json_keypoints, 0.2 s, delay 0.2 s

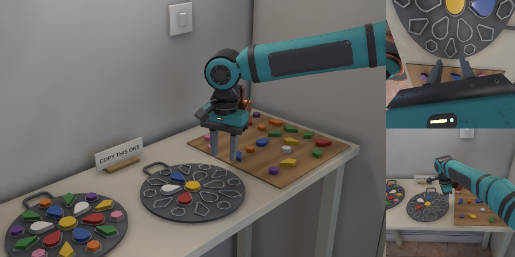R 640 341 65, 0 0 -100, 95 32 0, 40. Camera -45 1062 597, 67 -61 -42, -68 -74 -2
{"arm": {"points": [640.3, 341.1, 185.3, 611.9, 331.9, 65.2, 669.0, 350.9, 65.3]}}

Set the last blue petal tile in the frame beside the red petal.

{"arm": {"points": [664.0, 214.8, 181.4, 635.2, 206.0, 61.4, 693.3, 221.9, 61.5]}}
